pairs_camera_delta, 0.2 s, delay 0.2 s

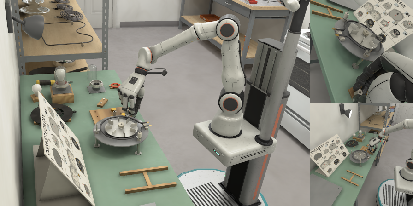R -107 47 1721, -6 88 48, -55 37 -75, 6, tips 21 50 176, 34 77 178, 9 78 178, -14 58 81, -31 59 73. Base. Camera 919, 8 -87 -48

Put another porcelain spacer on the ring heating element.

position x=+2 y=-17 z=-9 rotation rx=-0.1 ry=+0.1 rz=-0.1 grip=-6 thumb thumb_x=+0 thumb_y=+5 thumb_z=-1 index index_x=+0 index_y=-4 index_z=-2 middle middle_x=+0 middle_y=-3 middle_z=-1 ring ring_x=+0 ring_y=+3 ring_z=-1 little little_x=+0 little_y=+1 little_z=-1 | base forward=+0 left=+0 turn_left=+0.0
